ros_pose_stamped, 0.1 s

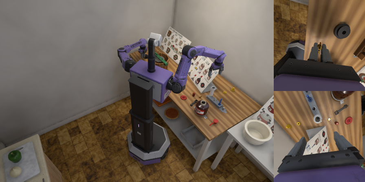R 470 -420 1095, 0 0 -100, -76 64 0, 94. L 573 448 880, 1 0 -100, 92 -39 1, 15. Base. Camera -1021 -668 2335, 54 42 -73, 58 -81 -4
right_pose: {position: {x: 0.4700, y: -0.4195, z: 1.0947}, orientation: {x: -0.422, y: 0.907, z: -0.001, w: 0.001}}
right_gripper: {position: 0.0940}
left_pose: {position: {x: 0.5727, y: 0.4484, z: 0.8804}, orientation: {x: 0.832, y: 0.554, z: 0.002, w: 0.002}}
left_gripper: {position: 0.0149}
base: {forward: 0.0000, left: 0.0000, turn_left: 0.000}

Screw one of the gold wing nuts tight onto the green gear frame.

right_pose: {position: {x: 0.4703, y: -0.4199, z: 1.0945}, orientation: {x: -0.422, y: 0.907, z: -0.001, w: 0.002}}
left_pose: {position: {x: 0.5802, y: 0.4244, z: 0.9432}, orientation: {x: 0.815, y: 0.580, z: -0.002, w: 0.001}}
left_gripper: {position: 0.0000}
